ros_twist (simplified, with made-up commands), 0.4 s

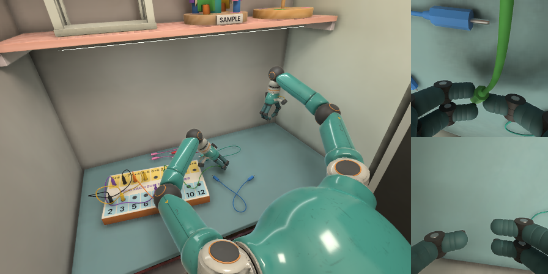R 601 -454 173, 0 1 -100, -3 100 1, 22, tips 0 -20 129, 12 19 131, -12 19 131. L 573 -122 30, -17 -54 -83, 97 5 -23, 5, tips 0 12 129, 12 -12 131, -12 -8 129. Base. Camera -77 373 716, 72 -44 -54, -55 -84 -4

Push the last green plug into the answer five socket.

right_twist: {linear: {x: 0.000, y: 0.000, z: 0.000}, angular: {x: 0.00, y: 0.00, z: 0.00}}
right_gripper: {position: 0.022}
right_thumb: {thumb_x: 0.000, thumb_y: 0.000, thumb_z: 0.000}
right_index: {index_x: 0.000, index_y: 0.000, index_z: 0.000}
right_middle: {middle_x: 0.000, middle_y: 0.000, middle_z: 0.000}
left_twist: {linear: {x: 0.001, y: 0.000, z: 0.023}, angular: {x: 0.00, y: 0.00, z: 0.00}}
left_gripper: {position: 0.000}
left_thumb: {thumb_x: 0.000, thumb_y: 0.000, thumb_z: 0.000}
left_index: {index_x: 0.000, index_y: 0.000, index_z: 0.000}
left_middle: {middle_x: 0.000, middle_y: 0.000, middle_z: 0.000}
cmd_vel: {linear: {x: 0.000, y: 0.000}, angular: {z: 0.000}}
